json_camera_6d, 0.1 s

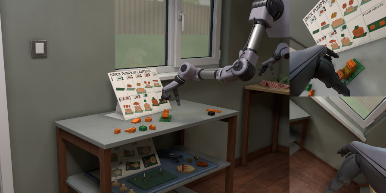R 896 -156 2379, 0 98 18, -64 -14 75, 96, tips 15 -12 123, 26 105 124, 5 106 125, -16 106 122, -40 102 103. L 142 37 1872, -1 98 18, 95 7 -31, 67, tips 15 9 124, 26 -102 125, 5 -43 81, -11 -40 66, -27 -38 59. Base. Camera 477, 0 -98 -18
{"right": {"position": [0.896, -0.156, 2.379], "rotation": [-0.766, 0.115, -0.633, -0.643, -0.142, 0.752], "gripper": 0.096, "thumb": [0.015, -0.012, 0.123], "index": [0.026, 0.105, 0.124], "middle": [0.005, 0.106, 0.125], "ring": [-0.016, 0.106, 0.122], "little": [-0.040, 0.102, 0.103]}, "left": {"position": [0.142, 0.037, 1.872], "rotation": [0.321, -0.170, 0.931, 0.947, 0.067, -0.315], "gripper": 0.067, "thumb": [0.015, 0.009, 0.124], "index": [0.026, -0.102, 0.125], "middle": [0.005, -0.043, 0.081], "ring": [-0.011, -0.040, 0.066], "little": [-0.027, -0.038, 0.059]}, "base": [0.000, 0.000, 0.000]}

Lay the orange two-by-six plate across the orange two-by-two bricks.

{"right": {"position": [0.896, -0.156, 2.379], "rotation": [-0.766, 0.115, -0.633, -0.643, -0.142, 0.752], "gripper": 0.096, "thumb": [0.015, -0.012, 0.123], "index": [0.026, 0.105, 0.124], "middle": [0.005, 0.106, 0.125], "ring": [-0.016, 0.106, 0.122], "little": [-0.040, 0.102, 0.103]}, "left": {"position": [0.142, 0.037, 1.872], "rotation": [0.321, -0.170, 0.932, 0.947, 0.067, -0.314], "gripper": 0.070, "thumb": [0.015, 0.012, 0.123], "index": [0.026, -0.104, 0.125], "middle": [0.005, -0.042, 0.075], "ring": [-0.012, -0.041, 0.065], "little": [-0.027, -0.038, 0.059]}, "base": [0.000, 0.000, 0.000]}
